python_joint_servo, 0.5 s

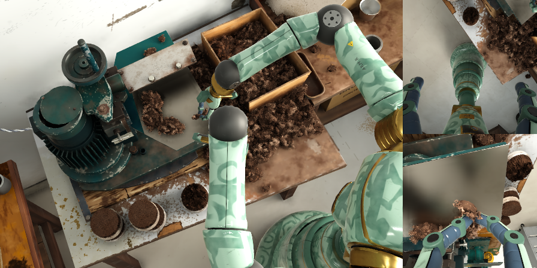R joints 105 48 -118 94 94 -43 -85, 490 -163 247, 35 29 -89, -63 78 0, 0, tips 0 -2 97, 0 9 97. L joints 126 20 -93 92 -59 97 -17, 358 4 465, 0 0 -100, 0 -100 0, 83, tips 0 50 96, 0 -49 97. Torso joints 411. Camera 264 283 1341, 17 -33 -93, -94 -33 -6
right.servo_j([1.837, 0.833, -2.068, 1.637, 1.646, -0.748, -1.480])
right.gripper.move(0.000)
right.move_thumb(0.000, -0.002, 0.097)
right.move_index(0.000, 0.009, 0.097)
left.servo_j([2.196, 0.345, -1.629, 1.603, -1.037, 1.686, -0.296])
left.gripper.move(0.083)
left.move_thumb(0.000, 0.050, 0.096)
left.move_index(0.000, -0.049, 0.097)
torso.move(0.411)

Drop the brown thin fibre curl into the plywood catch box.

right.servo_j([1.875, 1.043, -2.105, 1.758, 1.511, -0.757, -1.342])
right.move_thumb(0.000, 0.003, 0.095)
right.move_index(0.000, 0.001, 0.094)
left.servo_j([2.196, 0.346, -1.629, 1.604, -1.037, 1.686, -0.295])
